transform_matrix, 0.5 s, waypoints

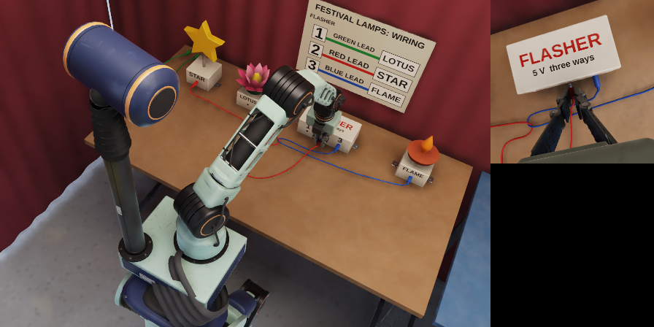R 598 -118 46, 27 0 -96, 0 -100 0, 12. Base. Camera -525 -355 1273, 57 26 -78, 49 -87 7
matrix: 0.962 0.000 0.274 0.598 -0.001 -1.000 0.002 -0.118 0.274 -0.002 -0.962 0.046; gripper: 0.012
base: 0.000 0.000 0.000

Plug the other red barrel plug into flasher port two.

matrix: 0.961 0.000 0.276 0.614 0.000 -1.000 0.001 -0.118 0.276 -0.001 -0.961 0.046; gripper: 0.000
